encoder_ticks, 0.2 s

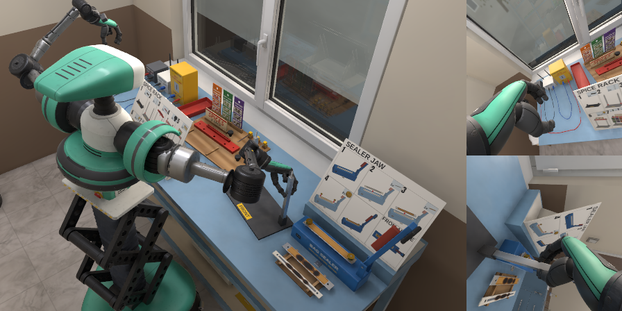R joints 86 79 -106 113 24 -100 56, 388 -519 186, -41 -68 -61, 86 -51 1, 11, tips 14 32 124, 24 57 125, 5 59 125, -10 43 56, -22 42 51. L joints 77 88 -39 102 87 -88 14, 438 450 463, -1 1 -100, -100 0 1, 44, tips 15 -17 125, 24 -76 125, 6 -76 125, -10 -40 66, -21 -39 59. Torso joints 295. Base. Camera -627 -939 1317, 62 42 -66, 59 -81 4
3028,2941,837,3339,2326,915,2685,11,14,32,124,24,57,125,5,59,125,-10,43,56,-22,42,51,2926,3047,1608,3213,3043,1046,2203,44,15,-17,125,24,-76,125,6,-76,125,-10,-40,66,-21,-39,59,295,0,0,2048

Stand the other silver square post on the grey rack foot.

3028,2943,836,3339,2327,918,2683,0,14,31,124,23,57,125,6,59,125,-10,42,56,-22,42,50,2927,3045,1609,3213,3042,1043,2204,44,15,-18,124,24,-76,125,6,-76,125,-10,-40,65,-21,-39,60,295,0,0,2048
